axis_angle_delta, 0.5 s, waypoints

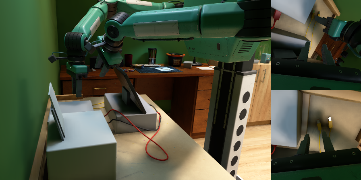R 698 -170 89, 2 -1 -100, 3 -100 1, 33. L 641 -61 204, 1 -65 -76, 10 -76 65, 32. Camera 988 694 372, -53 -80 -28, -84 55 4

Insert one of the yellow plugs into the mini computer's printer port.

right position: 1.7 -1.3 -3.3; rotation: 0.03 0.48 0.88 3.3
left position: 0.4 -2.0 -1.6; rotation: -0.38 0.04 -0.92 2.9
